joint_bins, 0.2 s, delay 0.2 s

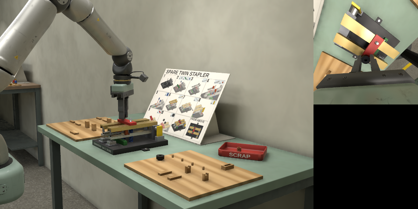R joints -5 32 14 95 -9 54 73, 566 139 113, 0 0 -100, -78 -62 0, 24. Torso joints 486. Base. Camera -117 -1070 373, 56 81 -16, 82 -57 0

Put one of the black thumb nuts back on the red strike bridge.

112 128 106 128 143 127 207 0 128 128 128 128
